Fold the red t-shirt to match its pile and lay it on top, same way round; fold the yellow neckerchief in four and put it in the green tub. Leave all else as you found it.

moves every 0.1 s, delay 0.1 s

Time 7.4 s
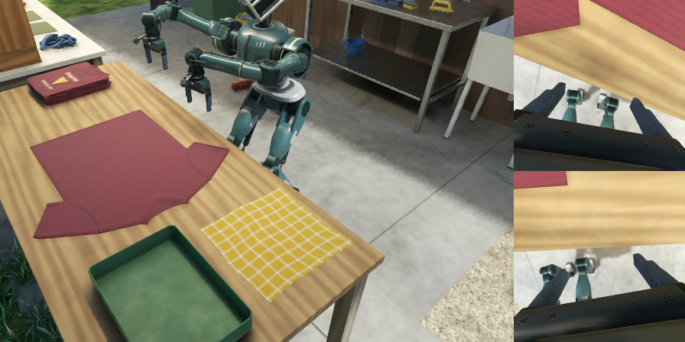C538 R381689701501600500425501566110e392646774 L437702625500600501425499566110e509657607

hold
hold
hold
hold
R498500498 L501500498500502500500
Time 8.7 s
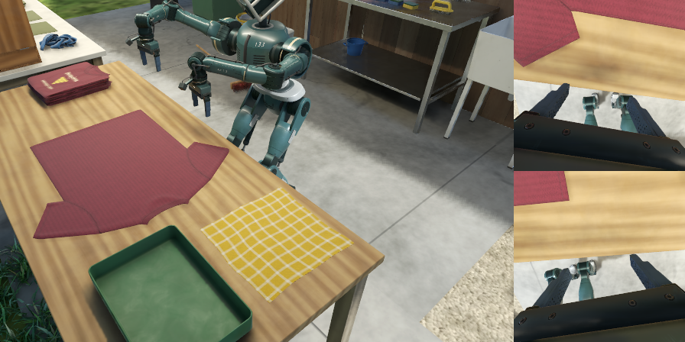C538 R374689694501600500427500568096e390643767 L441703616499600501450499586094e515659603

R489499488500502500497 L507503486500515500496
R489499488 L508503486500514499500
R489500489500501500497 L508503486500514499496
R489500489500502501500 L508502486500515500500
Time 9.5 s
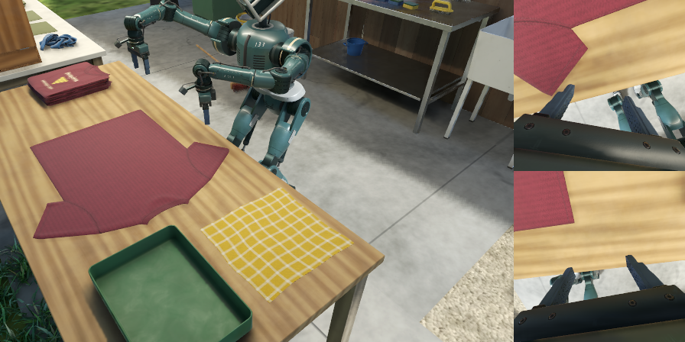C538 R365689684501600500431501572083e389641755 L447706604500600501491499600078e522661600

R490500488500501500497 L507502486499515500497
R489500488500501500500 L507504486500515500500
R489499488500502500496 L508503486500515500496
R490499489500502501500 L508503486500515500500
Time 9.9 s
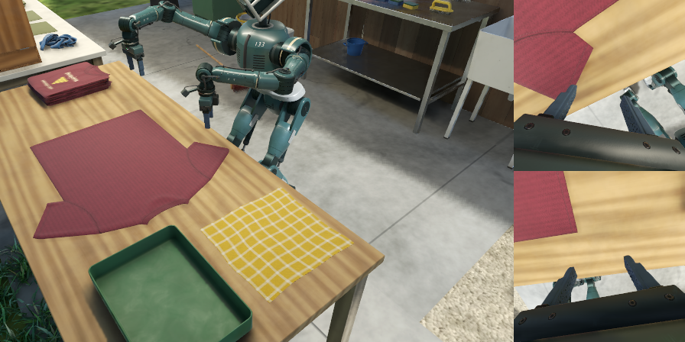C538 R360689679501600500432501574076e389640749 L450707598500600501512499599071e525662599

R490500489500502501497 L507503486500515500496
R489499488 L507503486500514500500
R489499488500501500497 L507502486500514500496
R489499489500502500500 L508502485500515500500
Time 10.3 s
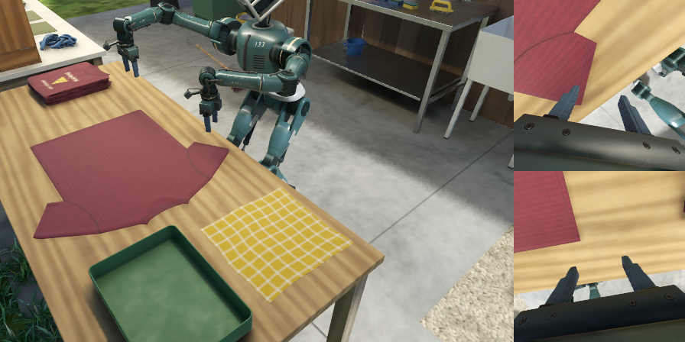C538 R356688674500600500434500575070e390640741 L453708592500600501533499594063e528663598

R489500489500502500496 L508503486500515500496
R489500488 L507503486500515500500
R490500488500501501497 L507503486500515500496
R490499489500502501500 L508503486500514500500
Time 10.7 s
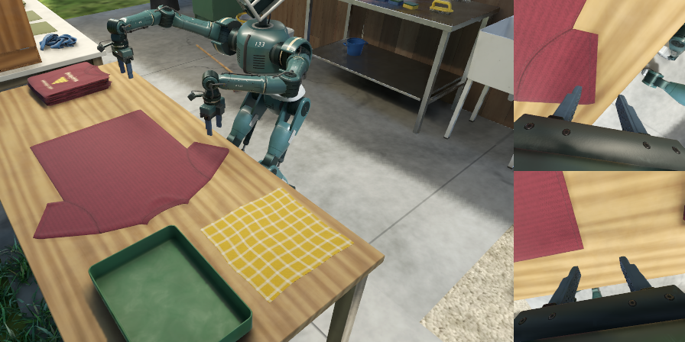C538 R351688669500600500435500576063e390642733 L456709586500600501553500585055e530664598

R489499489 L508503486499514500497
R490499489500501500500 L507502487499513500500
R491500491500501500496 L505502489500512500500e504496500
R494500493500501500500 L504502492500509500500e503496500
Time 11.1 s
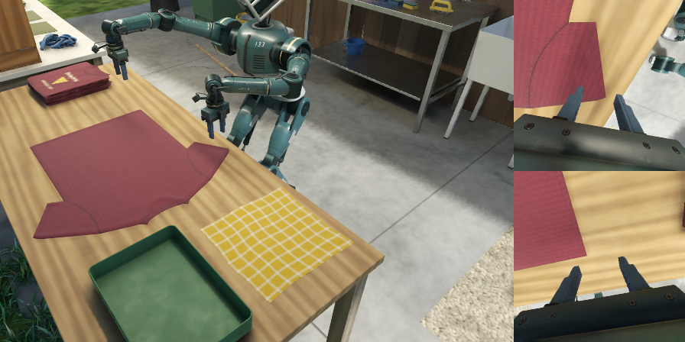C538 R347688665500600500437500578059e392644724 L459710580500600500569500573052e532664597

R496500496500501500500 L503501494500506500500e502499500
R498499497 L502500497e501500500
R499500499 Le501500500
hold
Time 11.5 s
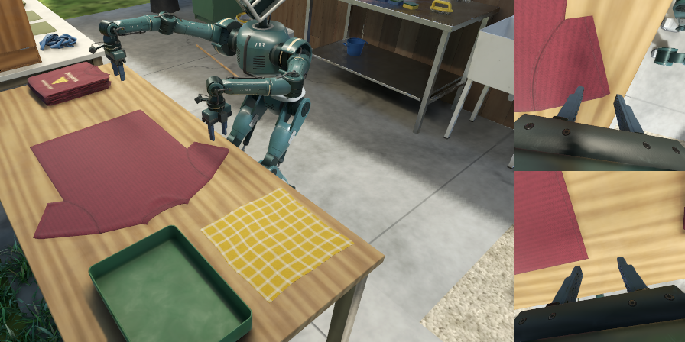C538 R346688664500600500438500578059e393645721 L459711579500600500572500569052e532664597

hold
R501500499500502500500
R502500498500505500500
R503500497500508500500 L500500500500501500500
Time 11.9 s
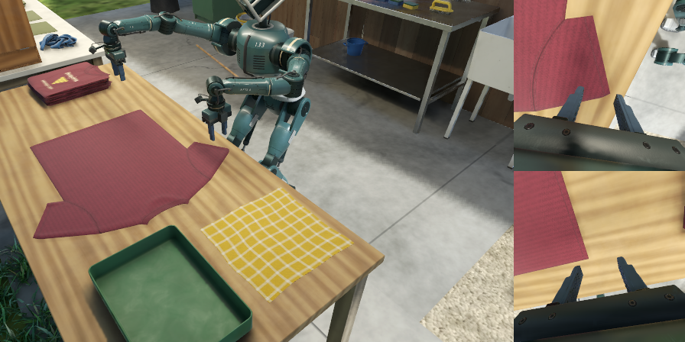C538 R346688664500600500440500580059e393644721 L459711579500600500572500569052e532664597

R504501496500510500500
R505502495500513500500
R505503494500514501497
R505504495499515501500 L500500500500501500500
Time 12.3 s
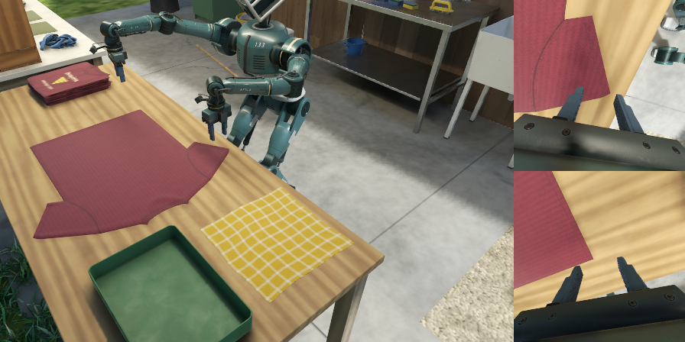C538 R348689662500600500455500589057e394644721 L459711579500600500573500568052e532664597

R506505495499515500500 L500501500
R506506495500515499500
R505507495500515500500e500498498 L500501499500501500500
R505508495500515500500e501497500 L500501499
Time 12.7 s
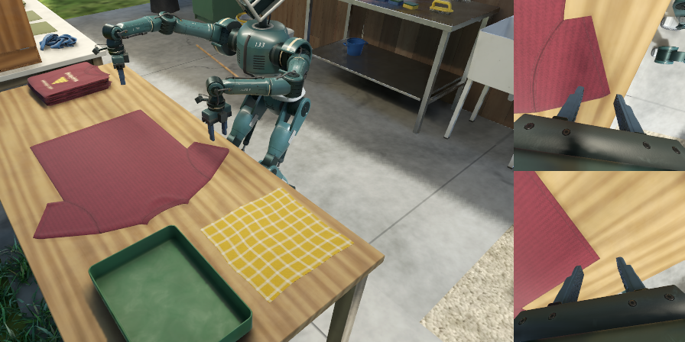C538 R350692659500600500476500597056e394644721 L459711579500600500574500567052e532664597

R505508496500515500500 L500502500
R505510495500515500500 L500502500500501499500
R504511496500515500497 L500502499
R504511496499515500500 L500502499500501500500
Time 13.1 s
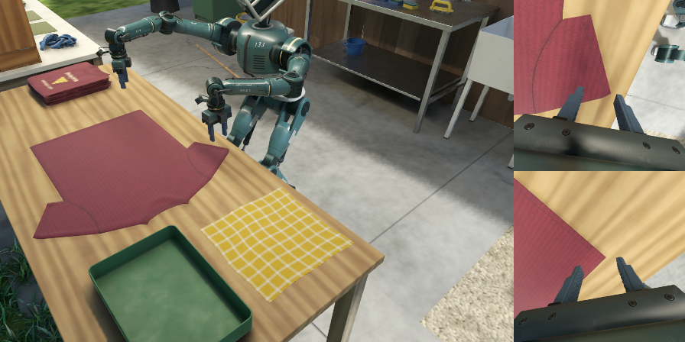C538 R352695658500600500498500600053e393644721 L459712579501600500575499566052e532664597

R504511496499515500500 L500503499
R504511496500515500500
R504513496500515500500 L500502499500501500500
R504514497500515500500 L500503499
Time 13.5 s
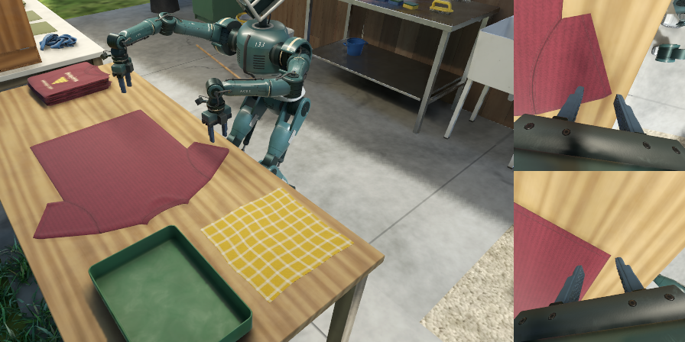C538 R354700656500600500520500598053e393646721 L459713578500600500575500566052e532665597

R504514497500515500500 L500504499
R504514497500515500500 L499504500500501500500
R504515496500515500497 L500504499
R503515497499515500500 L500504499
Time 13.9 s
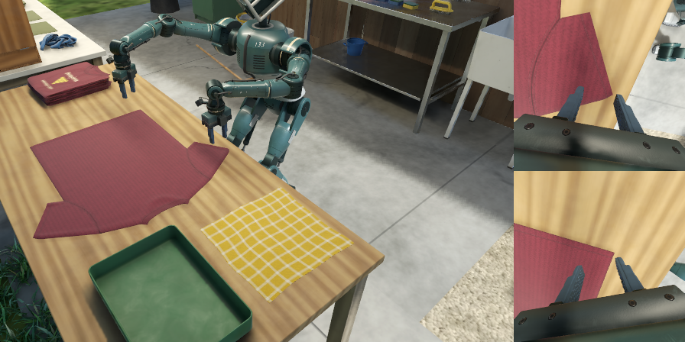C538 R355706655500600500541500591053e393648720 L459714578500600500576500565052e532665597

R503515497499515500500 L500504499499501500500
R502516497500515500500 L500504499
R503516497500514500500 L500505498500501500500
R503517497500515500500 L500507498
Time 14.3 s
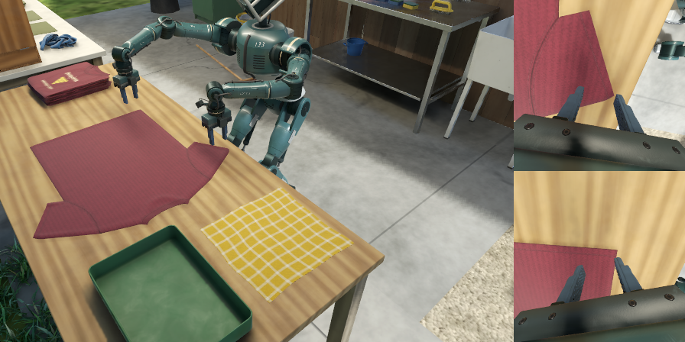C538 R357713653500600500560500580050e392650720 L459716577500600500577500564052e532666597

R503519498500515500500 L500509499500501500500
R502521498500513500500 L500514498
R502520499500511501500 L501518496500501500500
R501517499499509500500 L501516496500501500500
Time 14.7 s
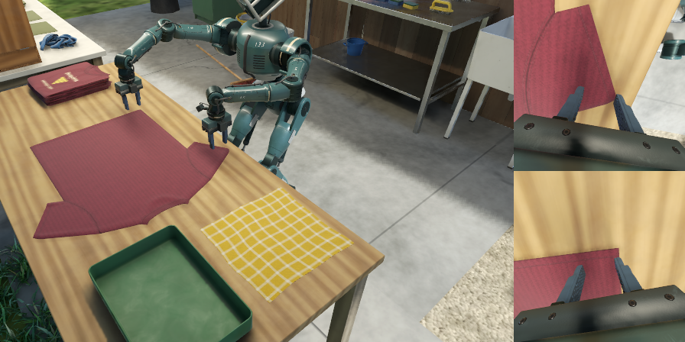C538 R358721653500600500575500567050e392653719 L459722576500600500578500563052e532669597

R501512499499506500500 L501511498
R500506499500503500500 L500505499
hold
hold
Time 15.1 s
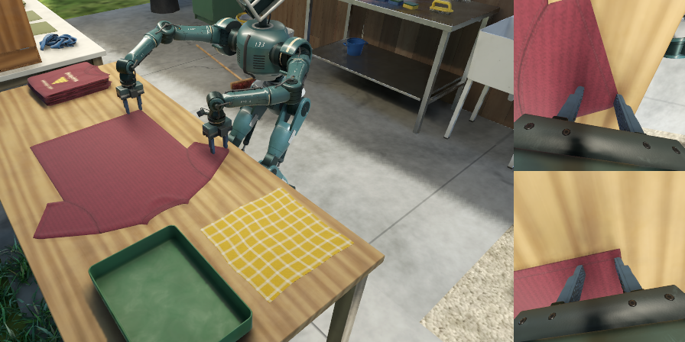C538 R358725652500600500578500562050e391654718 L460725576500600500578500562052e532670597

hold
R500501500 L500501500
R500504500 L500504500
R500507500 L500507500
R500507500 L500508500
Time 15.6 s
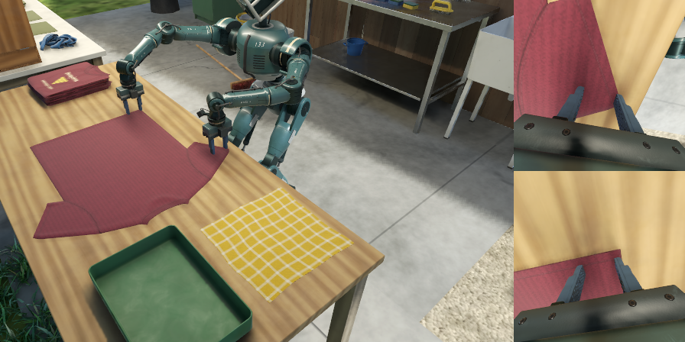C538 R358726652500600500578500562050e391655718 L460726576500600500578500562052e532671597

R500506500 L500506500
R500505500 L500505500500500500497
R500504500 L500505500500500500508
R500504500
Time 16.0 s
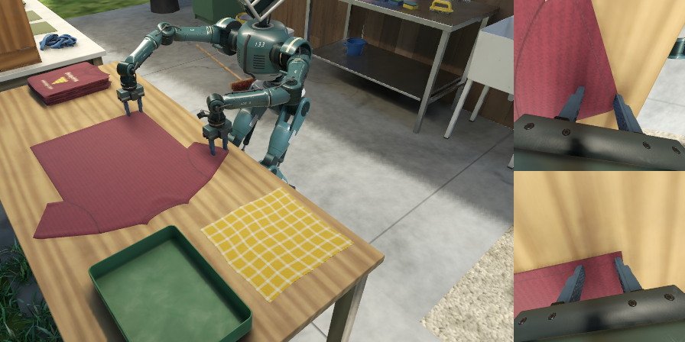C538 R358728652500600500578501562050e391656718 L459727576500600500578500562050e532672597

hold
R500504500 L500504500
R500505500
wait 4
R500504500500500500494 L500504500500500500496
hold
hold
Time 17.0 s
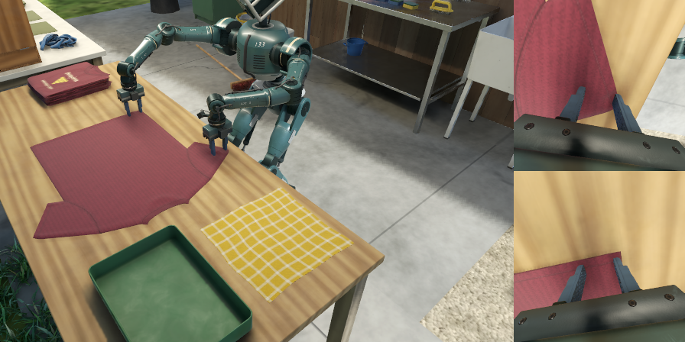C538 R358728652499600500578501562045e391656718 L460727576500600499578500562046e532672597

hold
R500504500500500500496 L500504500500500499495
hold
hold
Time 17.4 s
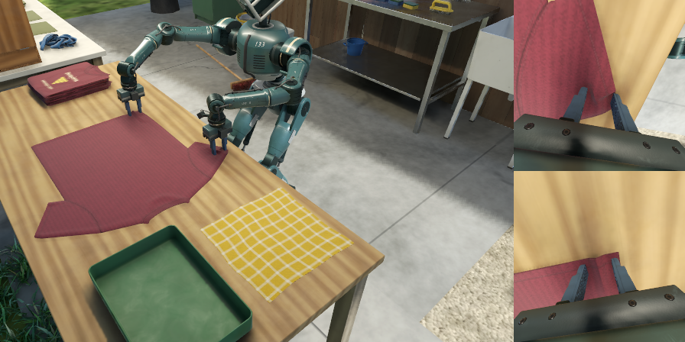C538 R358728652499600499578501562041e391656718 L460727576501600499578500562041e532672597

hold
R499504500500500500495 L500504500500500500495
hold
hold
hold
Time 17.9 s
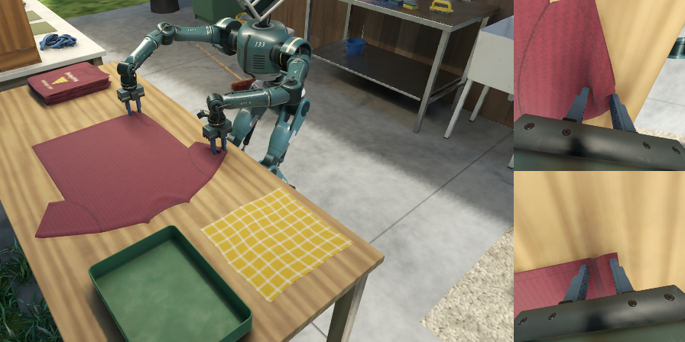C538 R358728652499600499578501562036e391656718 L459727576500600499578500562036e532672597

R500505501501500500495 L500504499501500500495
hold
hold
R499504500
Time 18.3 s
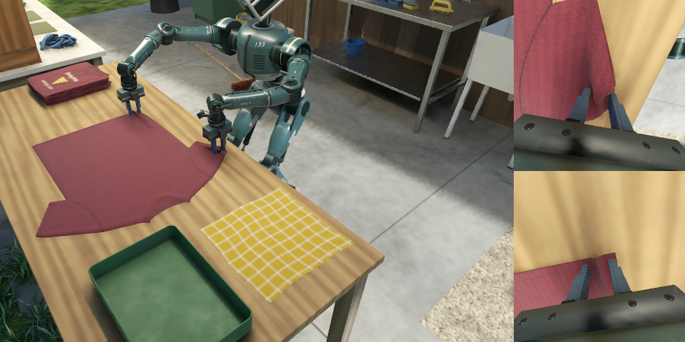C538 R358728652499600500578501562031e391656718 L459727576500600500578500562031e532672597

R499504500500500499496 L501505500500500500496
hold
R500505501 L501504500
L500504500500500499500
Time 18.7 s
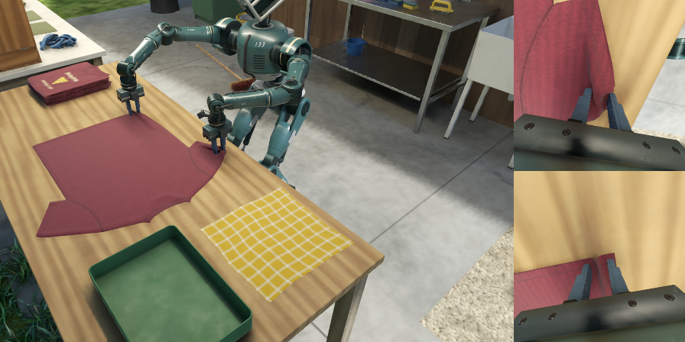C538 R358728652500600499578501562027e391656718 L459727576500600500578500562027e532672597

R500504501501500500495 L500504500500500499495
hold
hold
hold
R500505500500500500495 L501504499500500500495
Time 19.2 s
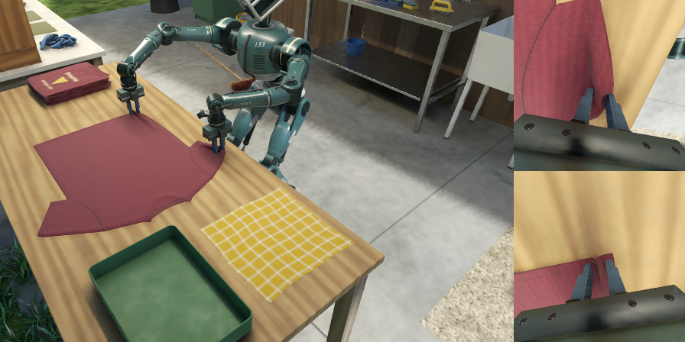C538 R358728652499600499578501562023e391656718 L459727576500600500578500562023e532672597

hold
hold
R500504501
R500504501501500500495 L500505499500500499496
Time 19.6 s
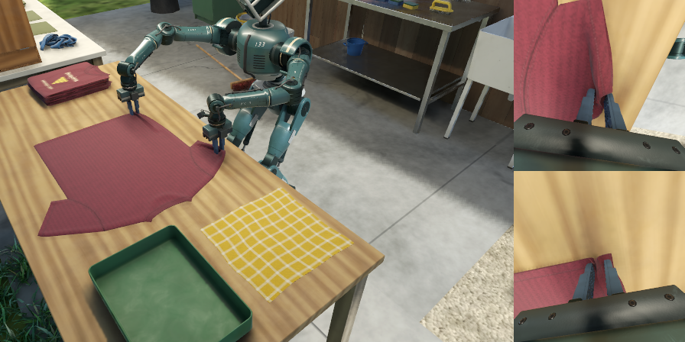C538 R358728652499600499578501562018e391656719 L459727576500600500578500562018e532672597

hold
hold
L501504500
R500505500501500499496 L501504500500500500495
hold
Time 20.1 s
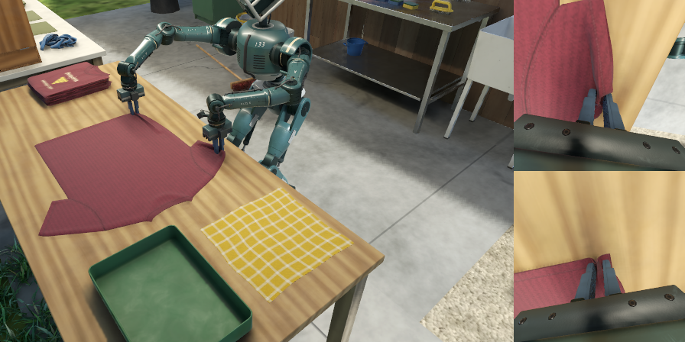C538 R358728652499600499579501562010e391656718 L460727576500600500578500562010e532672597

hold
R500505501500500500500
R500504501500500500497 L500505499500500499497
hold
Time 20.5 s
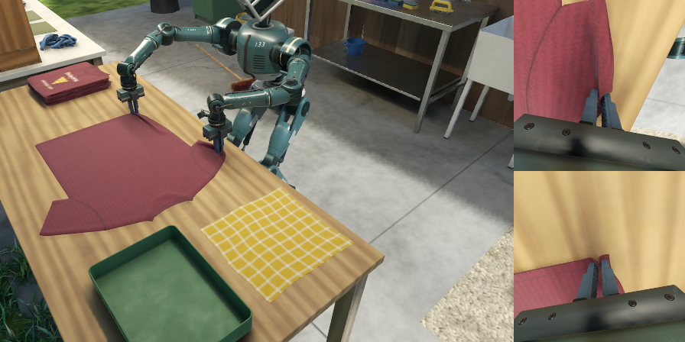C538 R358728652499600499579501562006e391656718 L460727576500600500579500562005e532672597

L500504500500500500503
R499505500
L500504499500500500495
hold
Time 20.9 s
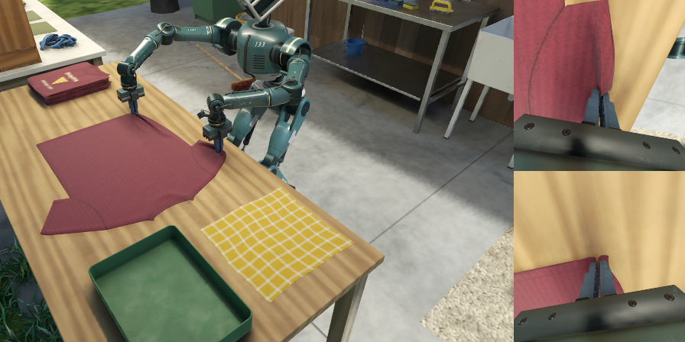C538 R358728652499600499579501562005e391656718 L459727576500600500579501562005e532672597

R500504501
L501505500
hold
R500505501
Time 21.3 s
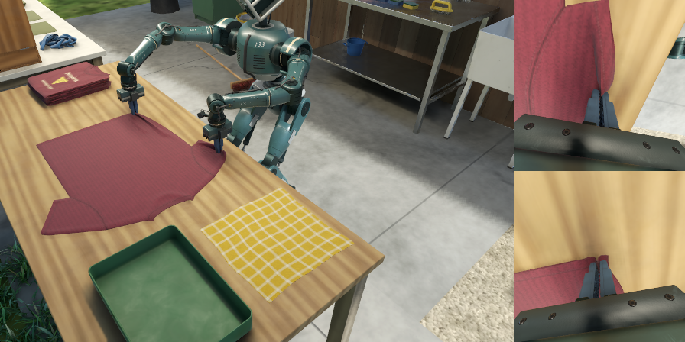C538 R358728652499600499579501562005e391656718 L459727576499600499579501562003e532672597

L500504500
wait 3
R500504501 L501505500
hold
hold
L500504500
hold
R500505501
hold
hold
L501505500
hold
hold
R500504501
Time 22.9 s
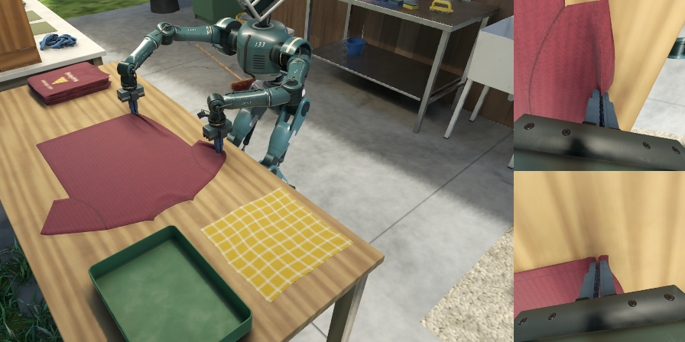C538 R358728652499600499579501562005e391656719 L459727576500600500579501562003e532672597

L500504500
hold
hold
R500505501
hold
hold
L501505500
R500504501
hold
hold
L500504500
R500505501
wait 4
R500504501 L501505500
hold
hold
L500504500
R500505501
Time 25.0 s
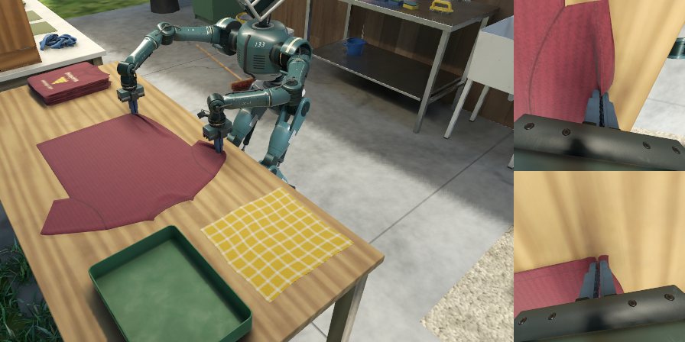C538 R358728652499600499579501562005e391656719 L459727576500600499579501562003e532672597

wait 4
L501505500
R500504501
hold
L500504500
hold
R500505501
hold
hold
R501502502 L502502501
R504499504 L505500503
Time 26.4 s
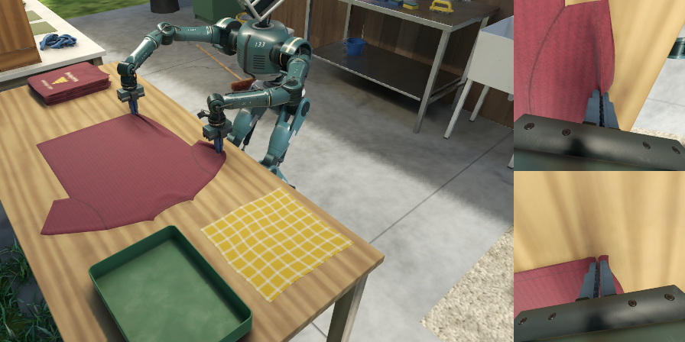C538 R358728652499600499579501562005e391656719 L460727576500600499579501562003e532672597

R507495507501500499500 L508496506501499499500
R510492509501499499500 L511493508
R512493510 L513494510
R514496512 L514497512
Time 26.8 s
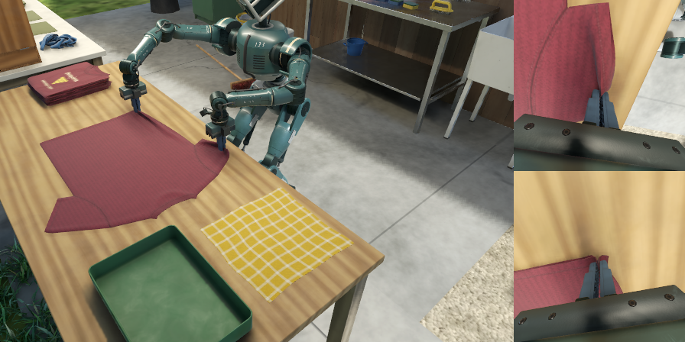C538 R362725656500600500578500563005e390653724 L464725579500600500578500563003e537671596

R515499513 L515499513
R515499513 L516499513
R516499513e495499518 L516499513
R516499512e495501518 L516499513
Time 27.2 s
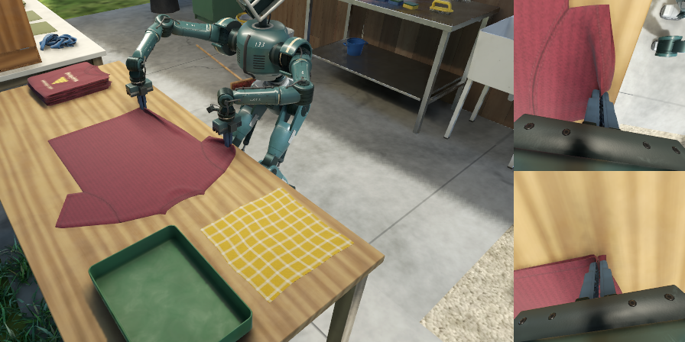C538 R369724661500600500578500563005e388650731 L470724584500600500578500563003e545671596

R516500513 L516500514
R516500513 L516500514
R516500514 L516499514
R516500514 L517499514
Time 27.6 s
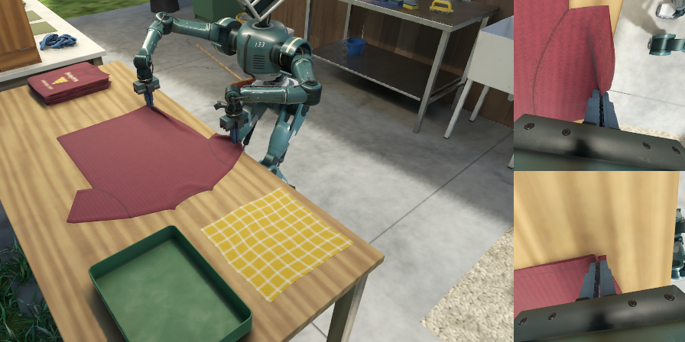C538 R376724666500600500578500563005e387649738 L477724590500600500578500563003e552671596

R517499514 L518500514
R518499514 L518500514
R518500514e500498508 L517499515e517496503
R518500515e500497513 L517499515
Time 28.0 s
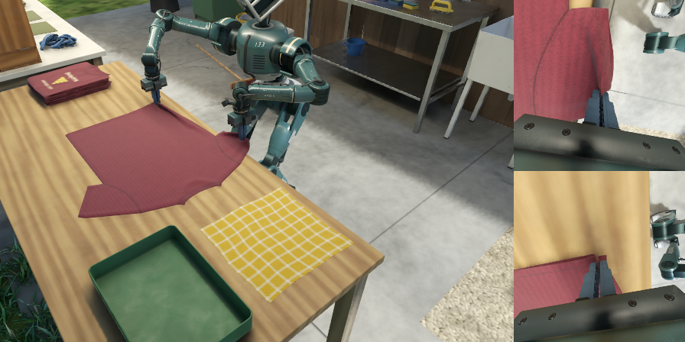C538 R383724672500600501578500563005e387648744 L485724596500600500578500563003e560671597

R518500516 L518500515
R519500516 L519500516
R519500515e498507516 L519500516
R519500515 L519500516
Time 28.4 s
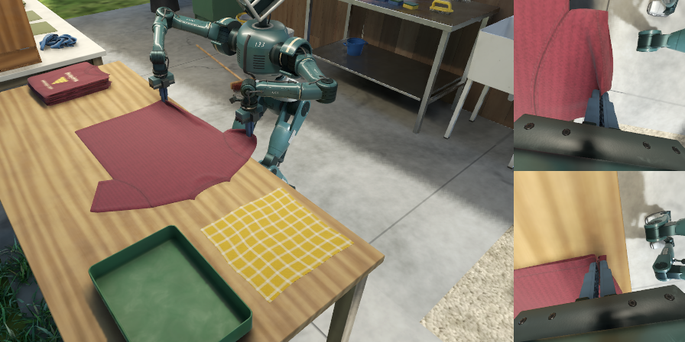C538 R391724679500600500578500563005e387648751 L493723602500600500578500563003e568670599

R519501516 L519500516
R520500516 L520500516
R519500516 L519500516501500499500
R516500514 L516500514
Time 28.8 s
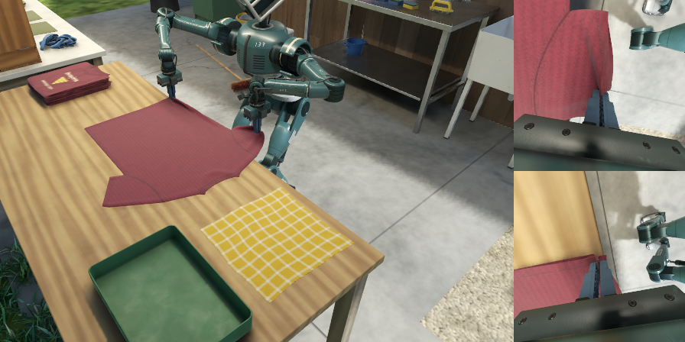C538 R399724685500600501578500563005e387650757 L501723609501600500578499563003e576671601

R512500510 L512500510
R509500507 L509500507
R505500504
hold
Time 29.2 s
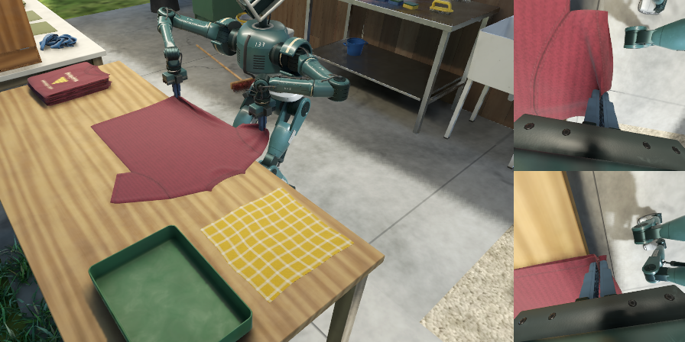C538 R403724688500600501578499563005e387650759 L505723612501600501578499563003e579671603

L500500500
hold
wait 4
R500499500 L499496499
R500498500 L498491498
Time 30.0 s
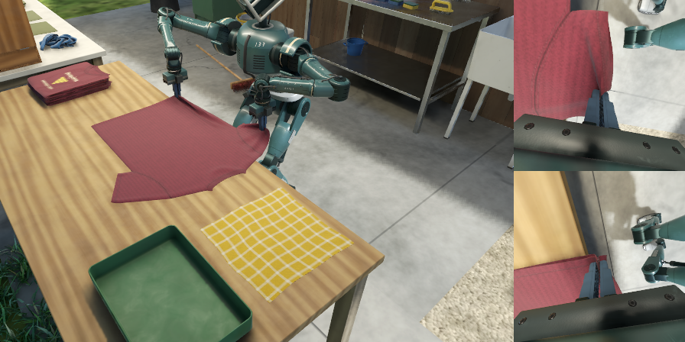C538 R403724689500600501578499563005e387650759 L505723612501600501578499563003e579671603

R499497499500500499500 L497486497
R499496499 L496483497
R499496498501501499500 L494480495501500499500
R498495498 L492477494
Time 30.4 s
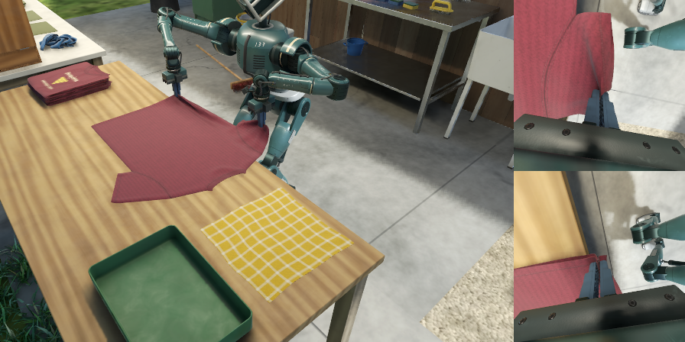C538 R403722688502600501578498562005e387650759 L503716610501600501578498563003e577669602

R498495498501500499500 L491477493501501499500
R498495498501500498500 L491478492501501499500
R497495497 L490480491501500499500e486489496
R497496497501500499500e501495496 L489482491501500499500
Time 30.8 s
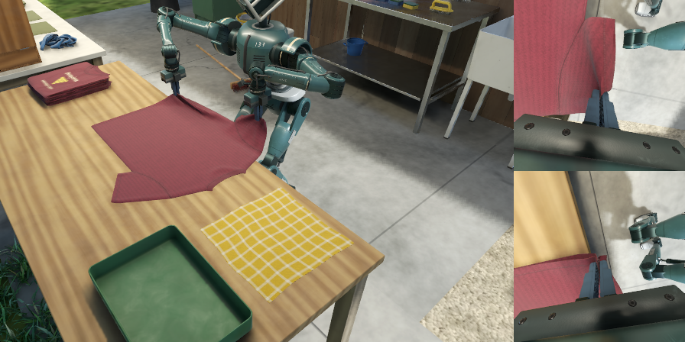C538 R402720687504600503579495562005e387649758 L499707607503600503578496562003e571665600

R497496498501500498500e501494496 L489482491501500498500
R496495497502500498500e500496494 L488483490501500498500
R496496497503500497500 L487484489502500497500
R496495496503500497500 L485484488503500497500
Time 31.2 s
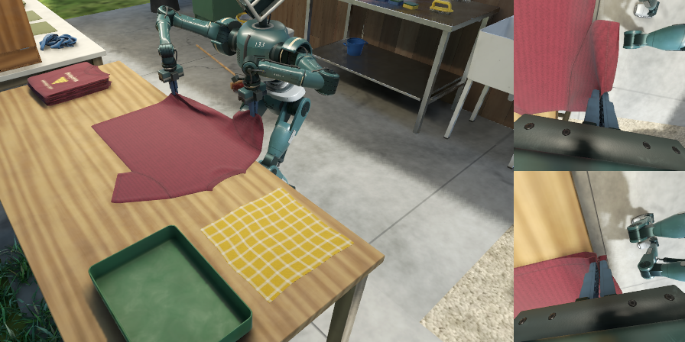C538 R400718686507600506578491562005e387648756 L494699603506600505578492562003e564661598

R495495496502500497500 L484485487503500497500e478487497
R495496496502500497500 L484486487502500497500e478482499
R494497496502500497500 L483487486502500497500e478481500
R495497496503500497500 L483489486502500497500e477482501
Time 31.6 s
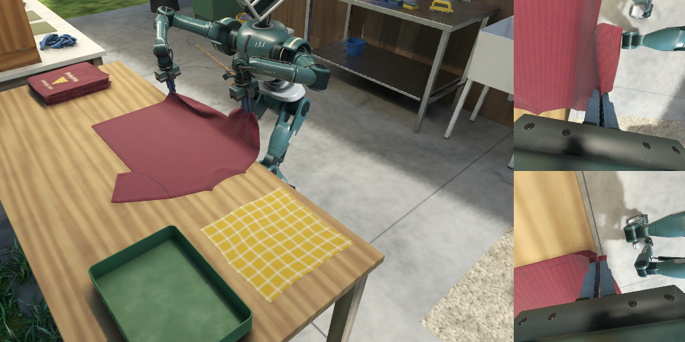C538 R398717684511599508578486561005e387647753 L487693598511599509578486562003e555655597

R495497496503500497500 L483491486502500497500e476482502
R495498496503500497500 L483493486502500497500e476484503
R494498496502500497500 L483495485503500497500e474484504
R495498496503500497500 L483495485503500497500e473485505
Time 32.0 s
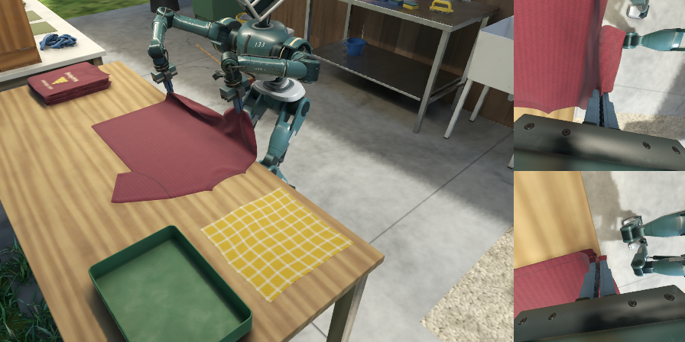C538 R396715682516598512577480561005e387647750 L479690592516598513577480561003e544648599

R495499496503500497500 L483496486502500497500e473489505
R496500496502500497500 L485497488502500497500e476494505
R496500497501500498500 L489499491e480495504
R498500498501500499500 L493500494501500499500e487497503
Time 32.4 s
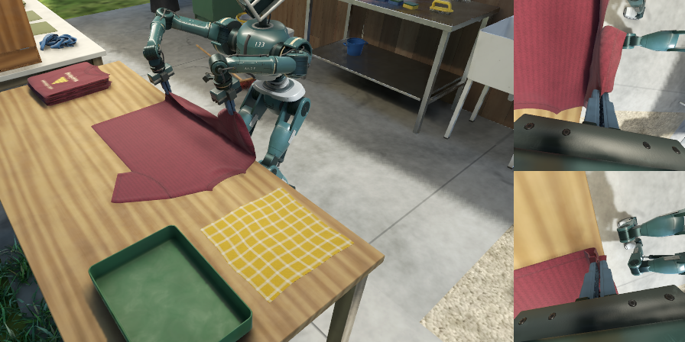C538 R394715681520597515576475560005e387648747 L473689587519597516576475560003e534644601

R499499499 L496499496
hold
hold
hold
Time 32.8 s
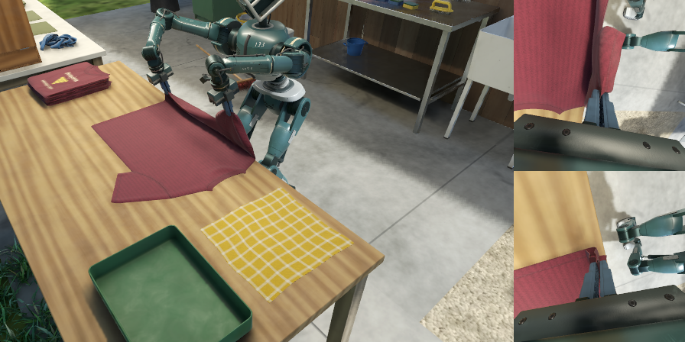C538 R394715681520597516576474560005e387648746 L472689586519597516576475560003e532644601

hold
hold
R500500501 L501500500
R501500501 L502500501 B501500499
R502500501 L503500502 B503500499
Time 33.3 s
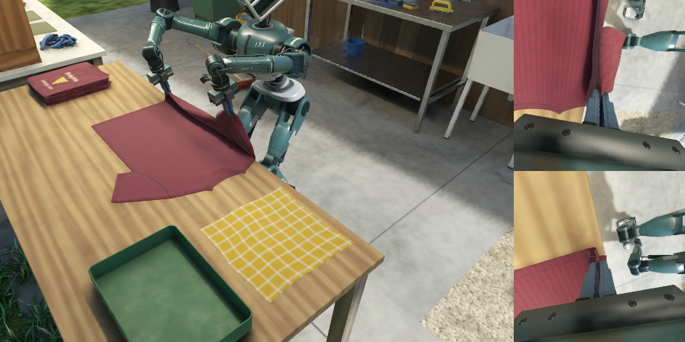C538 R394715681520597516576474560005e387648746 L472689586519597516576475560003e533644601

R503500502 L504500503 B504501498
R503500502 L505500504 B505501497
R504500503500499500500 L507500505500499499500 B506501497
R505500503 L508500505 B508501497
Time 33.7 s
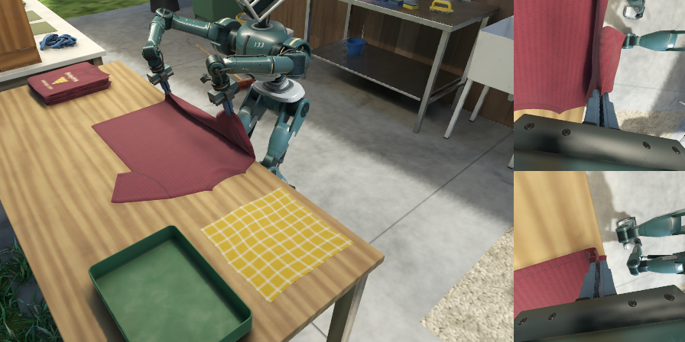C538 R394715681520597516576474560005e386648746 L472688586520597515576475560003e533644599

R506500503500499500500 L509500506 B509501496
R507500504500499500500 L510500507501499500500 B510501495
R508500505 L511500508 B511501494
R509500505500499499500 L512500509500498500500 B512501493
